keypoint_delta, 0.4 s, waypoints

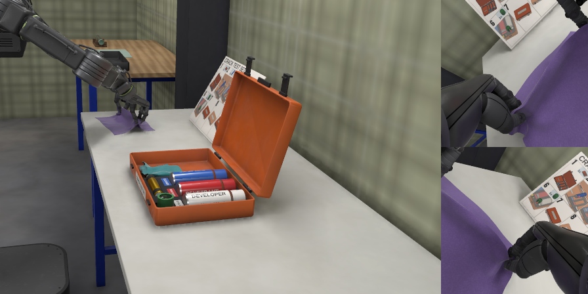R -280 567 1941, 2 100 1, 83 -2 56, 0, tips 12 27 104, 19 36 103, 5 38 105, -9 36 47, -18 35 42. L -365 574 2100, 2 100 0, -96 2 -29, 0, tips 13 -26 103, 19 -35 103, 5 -35 103, -9 -35 47, -18 -35 43. Base. Camera 607, 2 32 95, 100 -5 0

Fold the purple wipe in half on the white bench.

R500500500t503525489i496491495m498489492r500500499l500500500 L500493500t501480493i497507496m498507495r500499499l500500500 B500500500
